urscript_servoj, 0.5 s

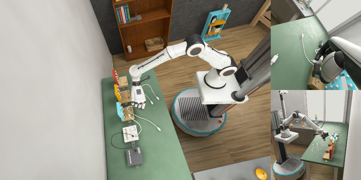R joints -2 45 79 -101 -81 67, 693 213 868, 19 25 -95, -29 94 19, 0, tips 20 53 153, 26 79 157, 9 64 89, -14 61 79, -31 59 72. Torso joints 478. Base. Camera 600 609 1818, 12 -50 -86, -99 -2 -12
servoj([-0.0428, 0.7852, 1.3727, -1.7671, -1.4170, 1.1687])
rq_move(255)
set_thumb([0.020, 0.053, 0.153])
set_index([0.026, 0.079, 0.157])
set_middle([0.009, 0.064, 0.089])
set_ring([-0.014, 0.061, 0.079])
set_little([-0.031, 0.059, 0.072])
set_torso([0.478])
set_base([0.000, 0.000, 0.0000])

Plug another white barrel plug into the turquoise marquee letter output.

servoj([-0.1519, 0.9785, 1.0801, -1.8800, -1.8510, 1.9400])
set_thumb([0.026, 0.070, 0.145])
set_index([0.030, 0.059, 0.145])
set_little([-0.030, 0.058, 0.073])
set_base([0.000, 0.000, -0.0001])
